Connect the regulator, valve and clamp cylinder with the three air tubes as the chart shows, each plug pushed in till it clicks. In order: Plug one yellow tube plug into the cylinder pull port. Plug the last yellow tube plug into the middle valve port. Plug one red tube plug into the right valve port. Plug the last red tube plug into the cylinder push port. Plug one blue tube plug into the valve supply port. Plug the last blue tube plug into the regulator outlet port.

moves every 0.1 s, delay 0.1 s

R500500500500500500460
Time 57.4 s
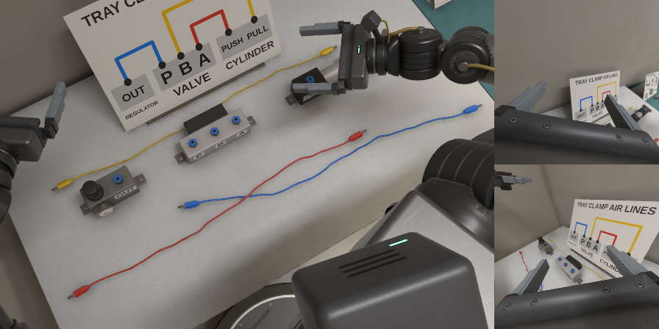C571 R524715379406531515515497599110e640671338 L413681349507527596600501492110e423703237

R502504507497502498460
R506510517493505496460
R509517529487510491460
R512524537480516487460 L500500500
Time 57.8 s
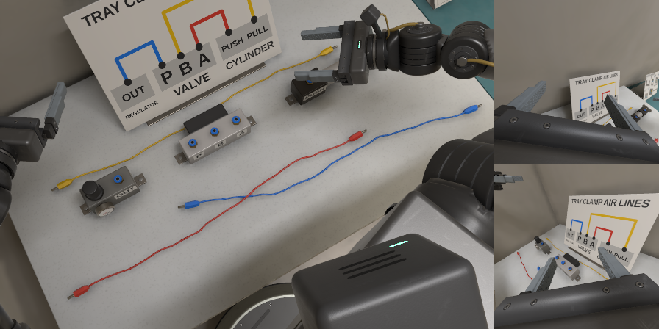C571 R525718383408536517520503598071e640670339 L413681348507527596600501492110e423703237

R512526538476521484461
R511526533475524484500
R509522527478525485500
R507519520481525486500
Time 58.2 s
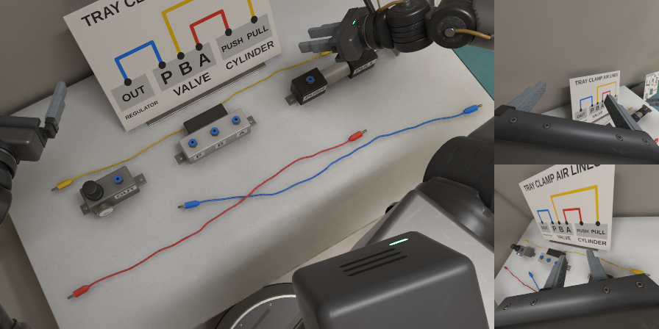C571 R530729398425561526551527582031e634664350 L413681349507527596600501492110e423703237

R507517517483526487500e479496522
R507517516484527488500e477521513
R507517514485529488500e472535510
R506518513487531487500e464537513
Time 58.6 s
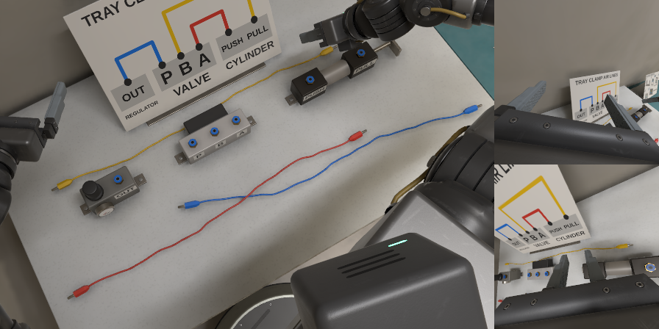C571 R533737405449580532581533548031e626664359 L413681348507527596600501492110e423703237

R505518512489533487500
R503518510491534487500e450526519
R502518508493534488500e447515522
R502515507496530489500e452507520
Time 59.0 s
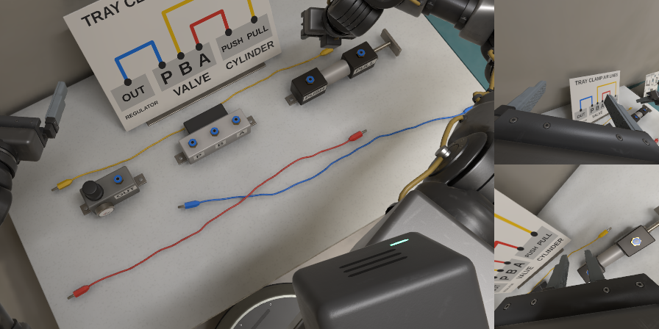C571 R535744410481592535598521500031e609677365 L413681349507527596600501492110e423703237

R503513505498526491500e458500517
R502513503498524492500e461489519
R502514502500524492500e459480521
R503513503502524491500e456476521
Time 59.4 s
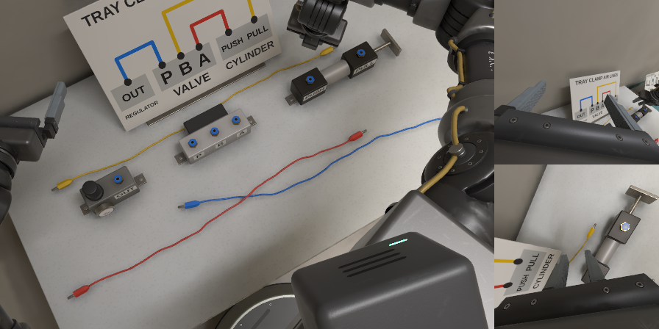C571 R536751413509593534591507458031e587674376 L413681348507527596600501493110e423703237

R503514503503525491500e450478517
R504517504504529489500e440484512
R505519505507532488500e430492505
R506520505509530488500e430501497
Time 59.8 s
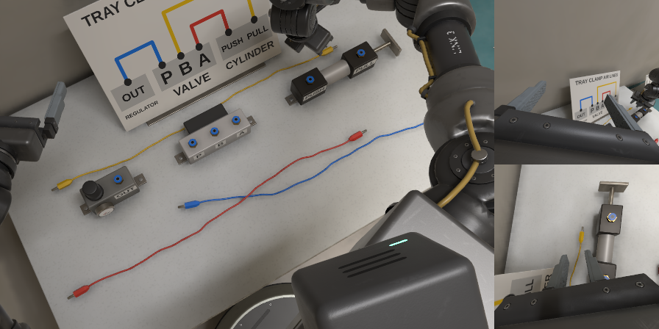C571 R538758415536588531567499426031e563668381 L413681348507527596600501493110e423703237

R506519504509524490500e442511490
R505519502506514493500e461512489
R506519500502505497500e480509493
R504512500
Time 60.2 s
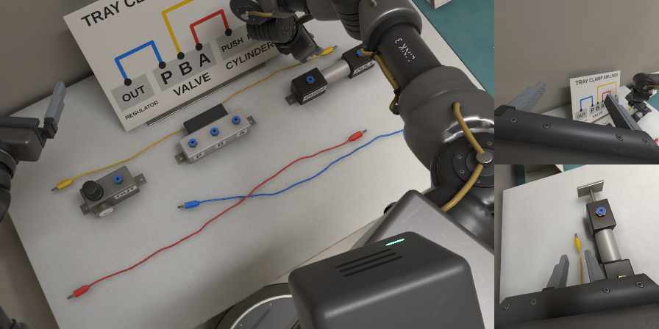C571 R540765416552581528548500412031e547670378 L413681349507527596600501492110e423703237

hold
hold
R500501499500500500500
R501502500
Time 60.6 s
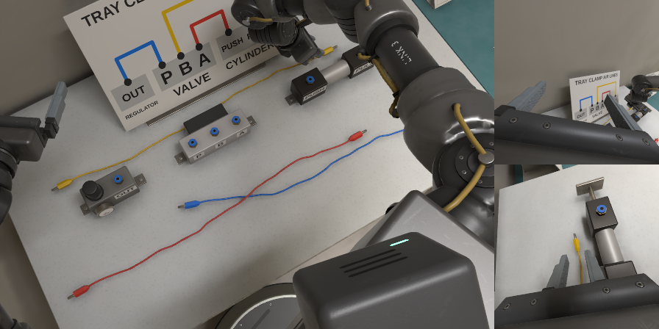C571 R541767417552581528548500412031e545671378 L413681349507527596600501492110e423703237

R506506502
R511511505
R515516507
R514518507
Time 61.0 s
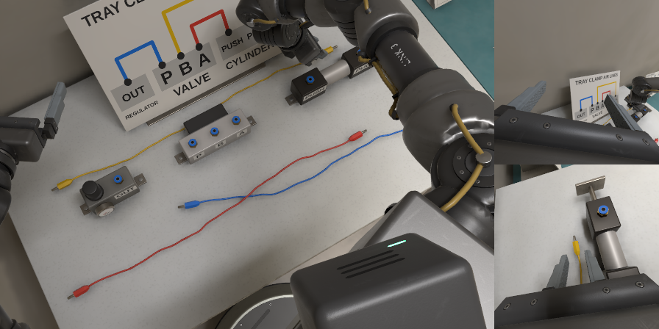C571 R544770418552581528548500412031e546673377 L413681348507527596600501492110e423703237

R512517506500499500500
R509514505
R506510502
R503506501
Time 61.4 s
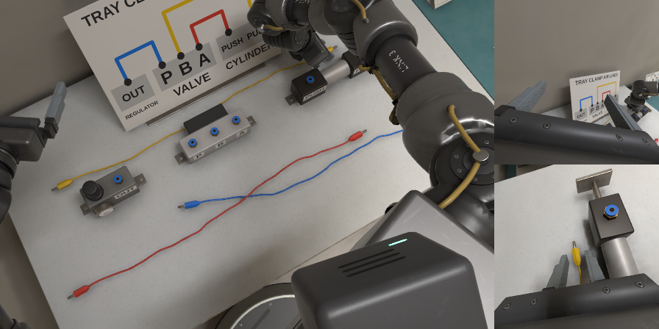C571 R548777420552581528548500412031e547678375 L413681349507527596600501492110e423703237

hold
hold
R500500500500500500469
hold
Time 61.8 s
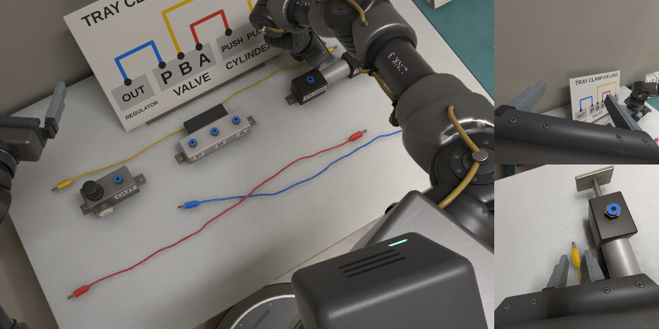C571 R549778421552581528548500412031e547679375 L413681349507527596600501492110e423703237

hold
hold
hold
hold
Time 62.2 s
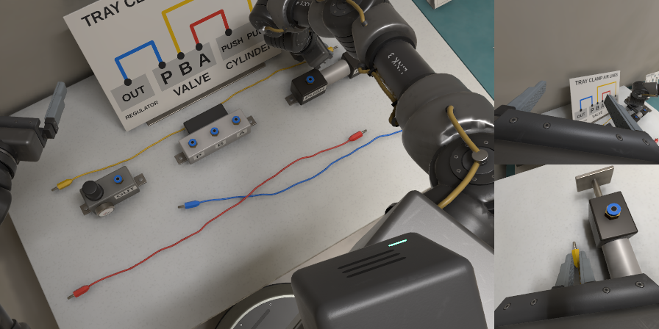C571 R549778421552581528548500412012e547679375 L413681348507527596600501492110e423703237

R501486499
R503472498501501501500
R508459497506504506500
R512452495511507510500e549458519
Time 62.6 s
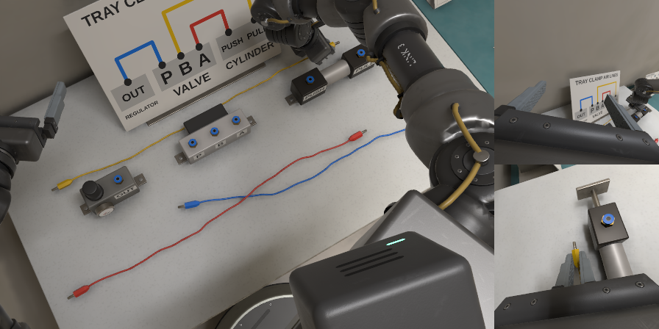C571 R549771420551581529547502412012e551674378 L413681349507527596600501492110e423703237

R514450495516511517500e555451516
R516455492519516523500e562456508
R516461491520519528500
R515468492519519530500
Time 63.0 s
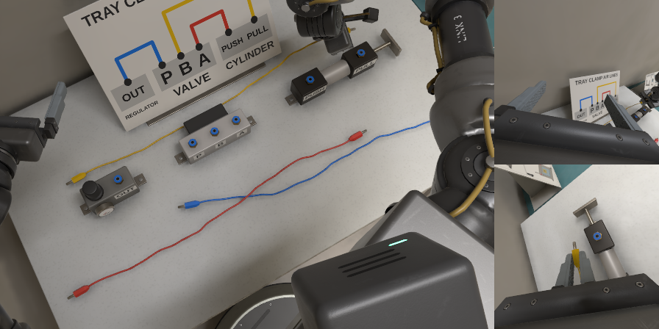C571 R555751417535584542526535410012e574656384 L413681349507527596600501492110e423703237

R514475494518519532500
R513481494516519533500
R511485495513518534500
R510489495510517534500
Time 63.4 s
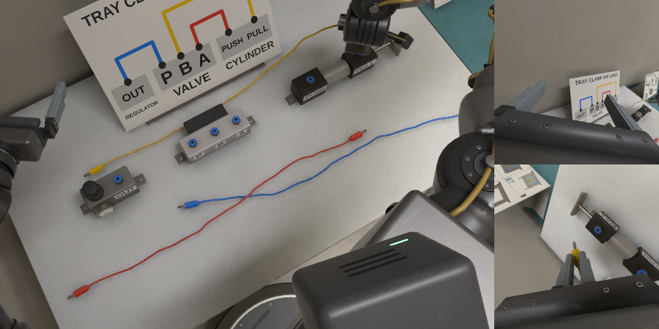C571 R561741415510582557480558421012e603649377 L413681349507527596600501492110e423703237

R509493496508516534500
R508497496506514534500
R507500498505513534500
R507506498504513536500
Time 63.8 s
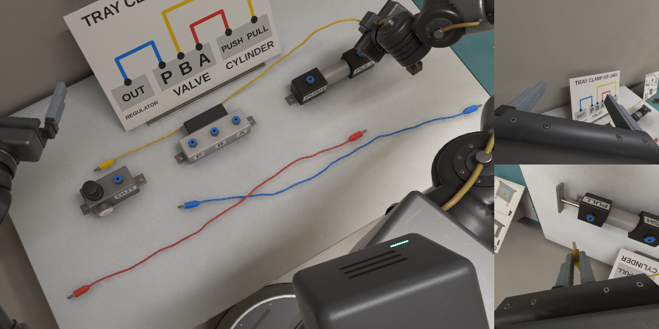C571 R564739413487574565438545436012e623644365 L413681348507527596600501492110e423703237

R506511499502512536500
R506519500501510533500
R504525501500507527500
R502527500500503515500
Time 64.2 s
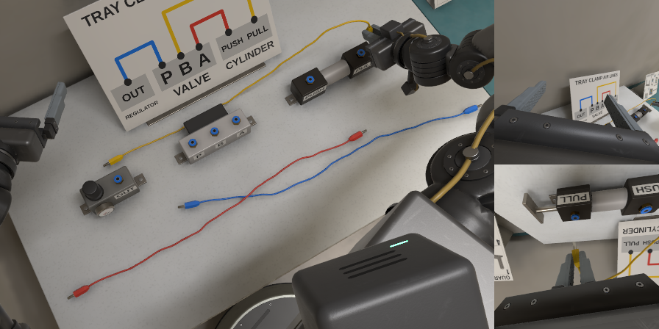C571 R566745412465561571414510449012e625646364 L413681348507527596600501492110e423703237

R501523499500501505500
R501514499
hold
hold
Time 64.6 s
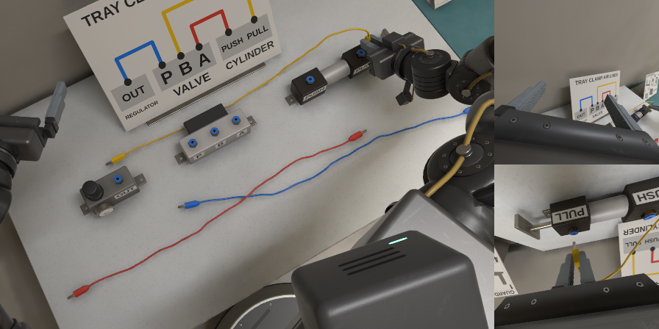C571 R567753412461558571413502451012e619655367 L413681349507527596600501492110e423703237

hold
hold
R498504500
R497508500
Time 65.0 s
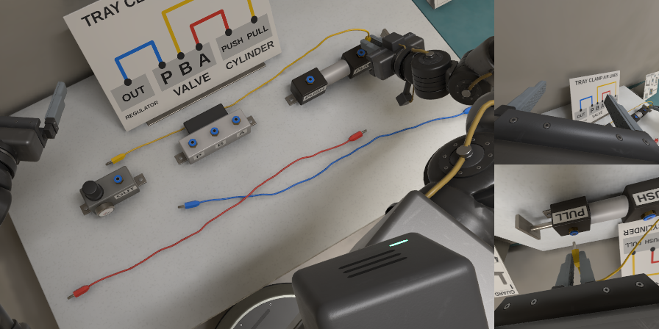C571 R567753412461558571413502451012e619655367 L413681349507527596600501492110e423703237

R497509499
R499509499
R500510500
R500510500
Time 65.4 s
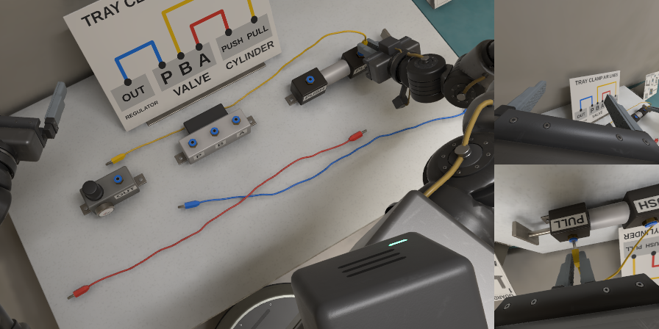C571 R566757412461558572413502451012e617658368 L413681348507527596600501492110e423703237

R500511499
R500513500
R500513500
R500513500
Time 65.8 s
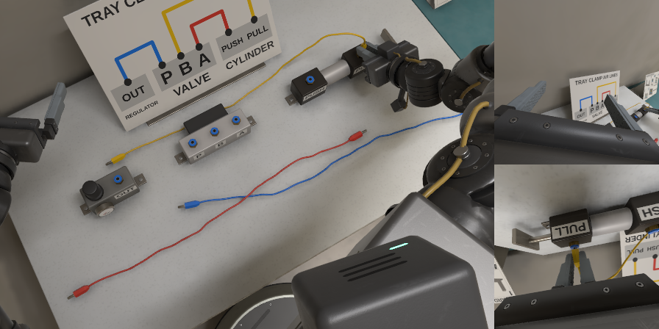C571 R566760412461557572413502451012e615661368 L413681348507527596600501492110e423703237

R500511500
R500508500
R500504500
R500499500
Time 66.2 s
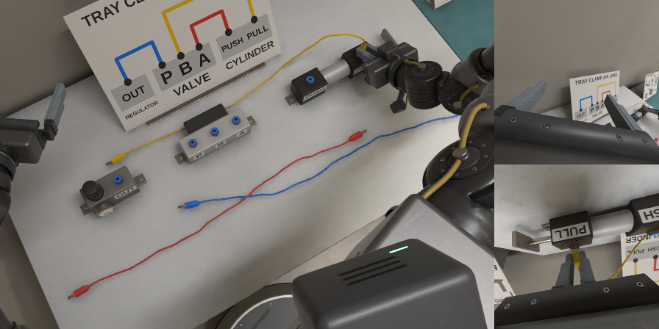C571 R566761412461556573413502451012e614663368 L413681348507527596600501492110e423703237

R500498500
hold
hold
R500500499
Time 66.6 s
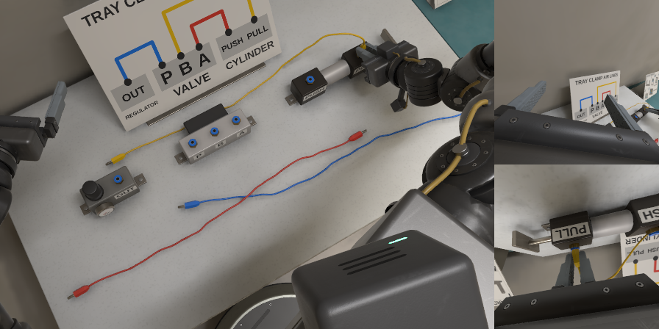C571 R566761412461558571413502451012e615661368 L413681349507527596600501492110e423703237

R500502499501500500519
hold
hold
R500502500499500500500
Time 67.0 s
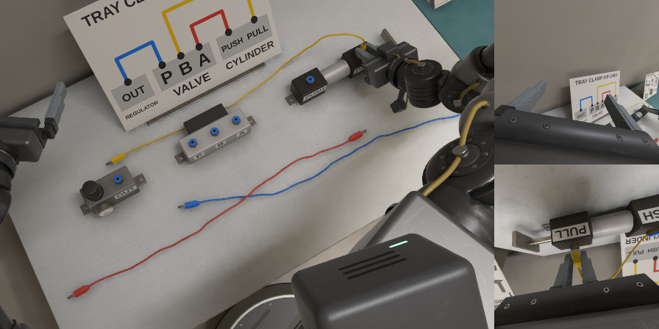C571 R566761412461558572413502451023e614662368 L413681348507527596600501492110e423703237

hold
hold
hold
hold
hold
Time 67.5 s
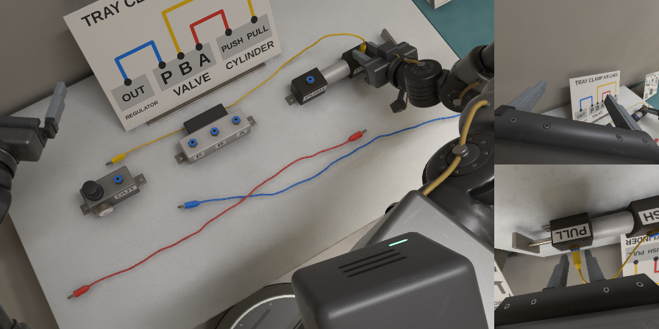C571 R566762412461558571413502451031e614662368 L413681348507527596600501492110e423703237

R503491491500499500500
R504481480500498500500
R494471470498494501500
R477465464497489503500
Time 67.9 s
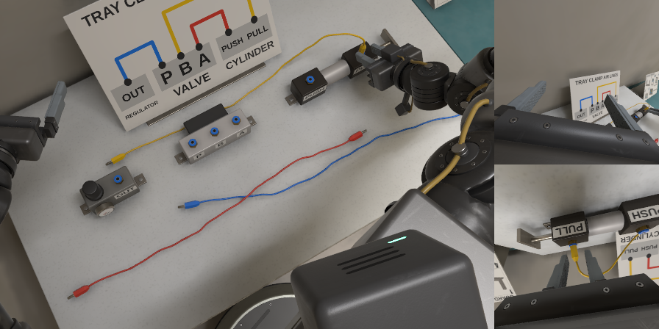C571 R567757407460559570414502449031e617659367 L413681349507527596600501492110e423703237

R460465466497485504500
R447471472497482504500
R440476477497481504500
R437479478497480503500
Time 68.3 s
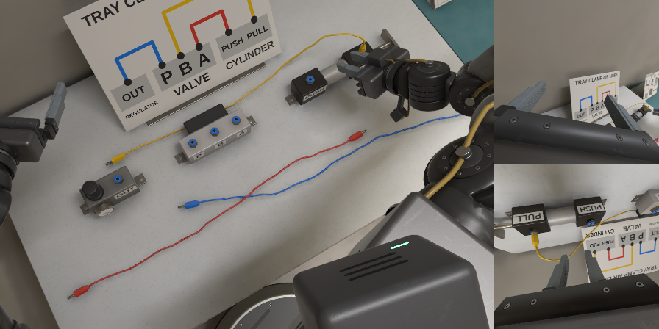C571 R549743394443559557427495432031e623651365 L413681348507527596600501492110e423703237

R437483478498480503500
R437485477498479503500
R436489477498478502500
R437493477498478501500e470509517
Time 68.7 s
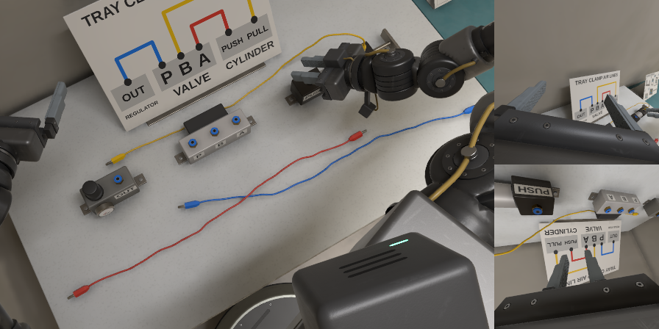C571 R523736385427558536450491414031e619651367 L413681348507527596600501492110e423703237

R436495477499478501500
R437497478500478500500
R438499477500477499500
R438499477501477498500
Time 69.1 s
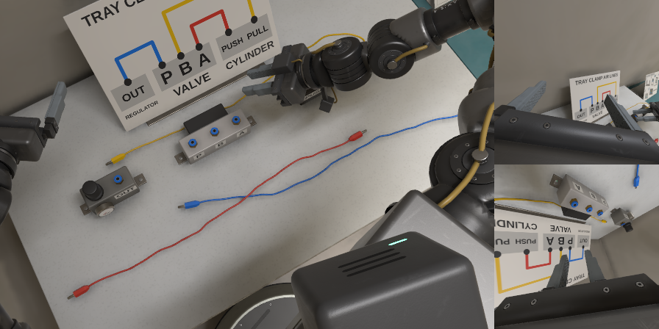C571 R496735375419557511480490403031e605656375 L413681349507527596600501492110e423703237

R439501478502477497500e441505517
R440503480503477496500e434501515
R439506481504477494500e428499511
R440509483505478492500e425499505
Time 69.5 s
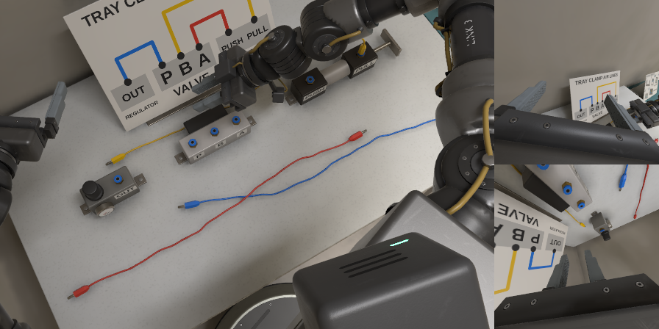C571 R471736367422561486513493401031e581658382 L413681348507527596600501492110e423703237

R442515486506480491500e420499498
R446523488507482491500e419501490
R451532489507485491500e421507482
R456540490506488492500e427515475
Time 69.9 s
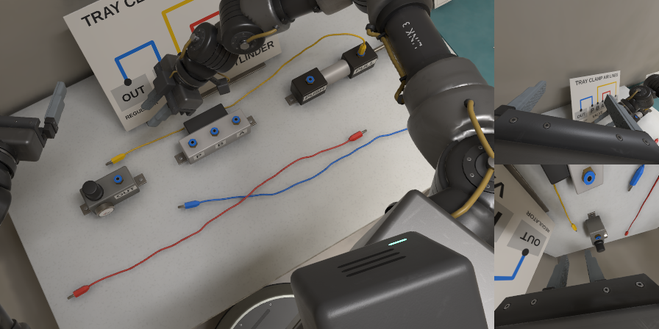C571 R446744361437572471541498409031e548658382 L413681349507527596600501493110e423703237

R466543492505492494500
R475541492504495496500
R486533493502498498500
R493524494501500499500
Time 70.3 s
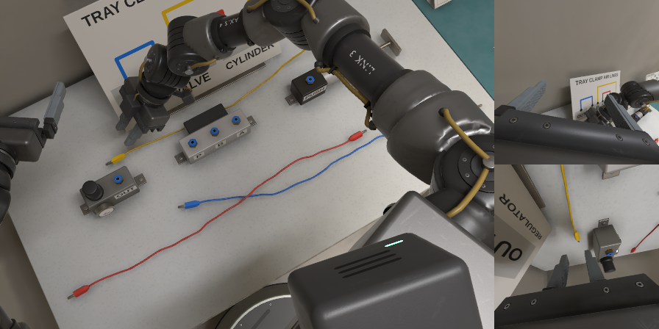C571 R432762357447579468551499414031e520669369 L413681348507527596600501492110e423703237

R498513498
hold
R500500500
hold
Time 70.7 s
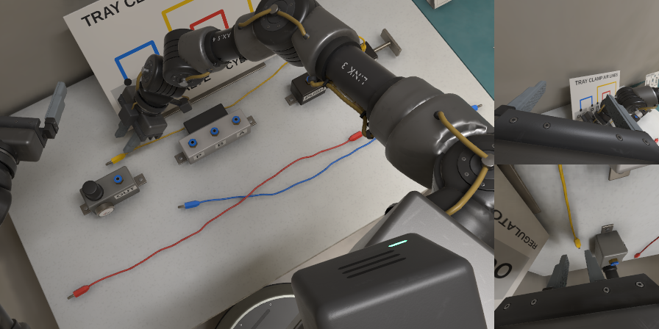C571 R431765356447579469551500414031e519672367 L413681349507527596600501492110e423703237

R500500500500500500490
R498504498
R495509495
R493513493500499500500
R493515493
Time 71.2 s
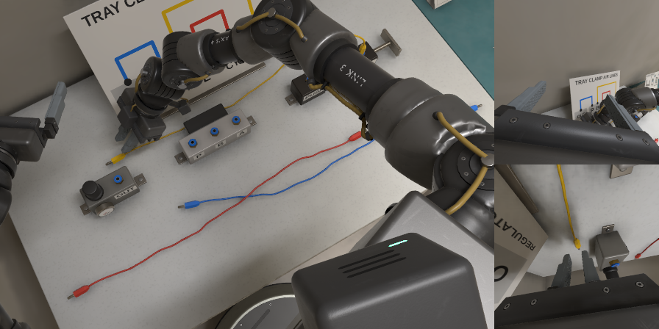C571 R430767355447579469551500414021e517673365 L413681348507527596600501492110e423703237

R493515493
R493515494501500500500
R494513496
R496512497
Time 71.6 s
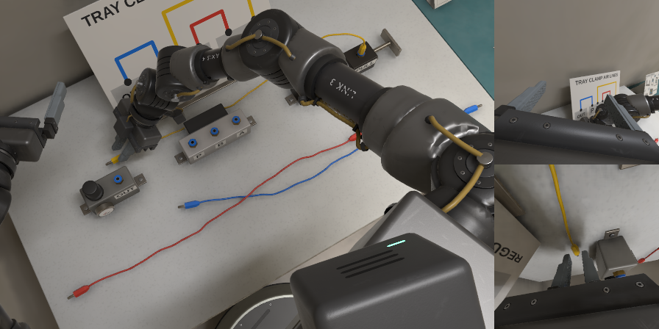C571 R427774353447579468551500414021e513678359 L413681348507527596600501492110e423703237

R498509499
R498505499
hold
R500501499
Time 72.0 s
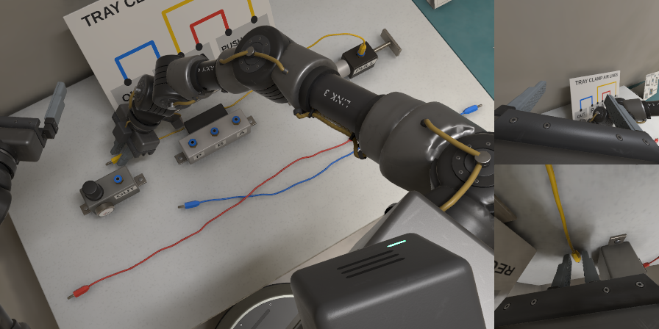C571 R426777352447579469551500414021e510682356 L413681348507527596600501492110e423703237

R500500500500500500479
hold
hold
hold
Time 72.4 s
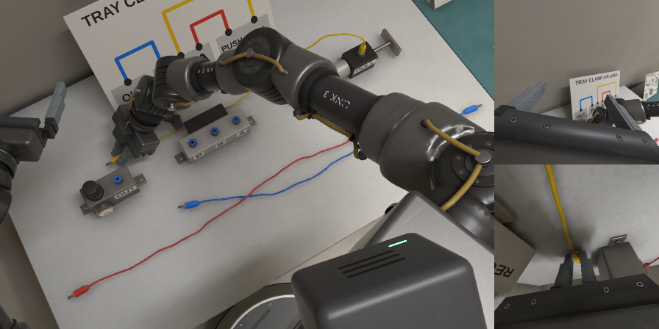C571 R426778352447579469551500414014e510682355 L413681348507527596600501492110e423703237

hold
hold
R502487500
R505472502501499501500
R514456506507494504500e523459538
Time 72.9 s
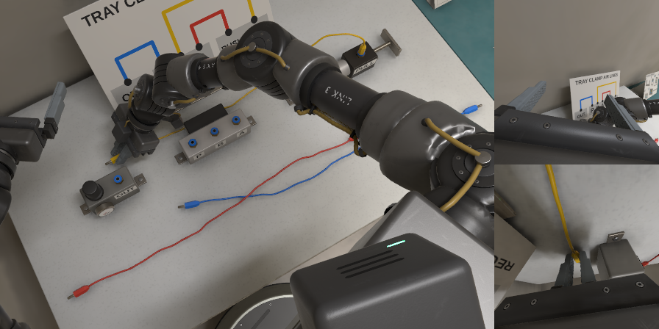C571 R426774352447579469551501414013e511681357 L413681348507527596600501492110e423703237

R525449508515488507500
R532449510523482510500
R535457509528478511500
R536466509530476511500e537468524
